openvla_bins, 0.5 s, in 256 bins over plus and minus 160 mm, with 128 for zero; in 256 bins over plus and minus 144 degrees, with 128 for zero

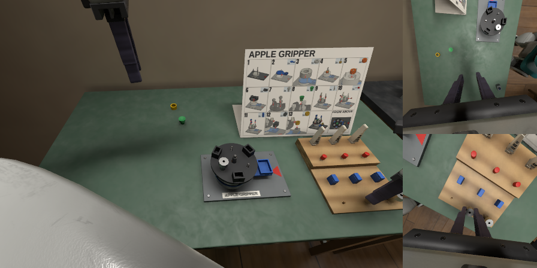R 468 165 467, 0 66 75, 90 -34 29, 23. L -149 -141 392, 0 65 76, 25 73 -63, 39. Base. Camera 511, 0 -66 -76

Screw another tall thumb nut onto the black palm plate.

96 93 103 128 117 115 0 128 128 128 128 128 128 77 128 128 128
